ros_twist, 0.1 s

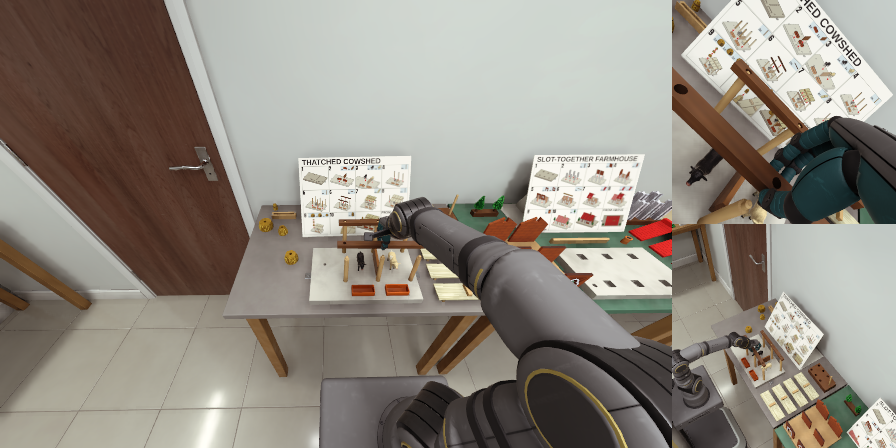R 451 18 193, 0 2 -100, 100 -3 0, 13, tips 14 27 104, 20 52 105, 6 53 105. Base. Camera 22 157 662, 74 -2 -68, -2 -100 0

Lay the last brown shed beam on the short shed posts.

twist: {linear: {x: -0.001, y: 0.001, z: -0.018}, angular: {x: -0.02, y: -0.03, z: -0.05}}
gripper: {position: 0.000}
thumb: {thumb_x: 0.000, thumb_y: 0.000, thumb_z: 0.000}
index: {index_x: 0.000, index_y: 0.000, index_z: 0.000}
middle: {middle_x: 0.000, middle_y: 0.000, middle_z: 0.000}
cmd_vel: {linear: {x: 0.000, y: 0.000}, angular: {z: 0.00}}
